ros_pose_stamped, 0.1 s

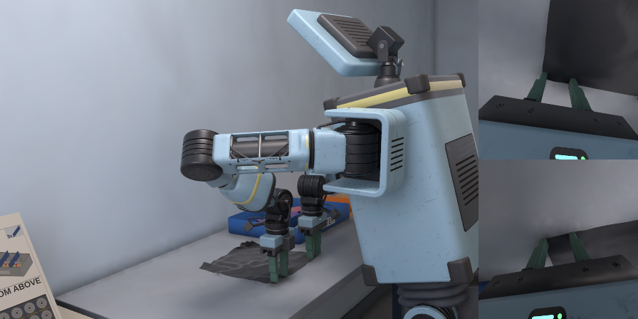R 310 -69 19, 0 0 -100, -8 100 0, 43. L 299 144 20, 0 -1 -100, 5 -100 1, 43. Base. Camera -451 1272 534, 60 -78 -14, -79 -60 -5
right_pose: {position: {x: 0.3103, y: -0.0693, z: 0.0189}, orientation: {x: 0.040, y: -0.999, z: -0.001, w: 0.002}}
right_gripper: {position: 0.0427}
left_pose: {position: {x: 0.2991, y: 0.1438, z: 0.0198}, orientation: {x: 1.000, y: 0.023, z: -0.002, w: 0.005}}
left_gripper: {position: 0.0429}
base: {forward: 0.0000, left: 0.0000, turn_left: 0.000}

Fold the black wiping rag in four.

right_pose: {position: {x: 0.3102, y: -0.0693, z: 0.0148}, orientation: {x: 0.040, y: -0.999, z: -0.001, w: 0.002}}
left_pose: {position: {x: 0.2994, y: 0.1436, z: 0.0160}, orientation: {x: 1.000, y: 0.023, z: -0.002, w: 0.005}}
base: {forward: 0.0000, left: -0.0001, turn_left: 0.000}
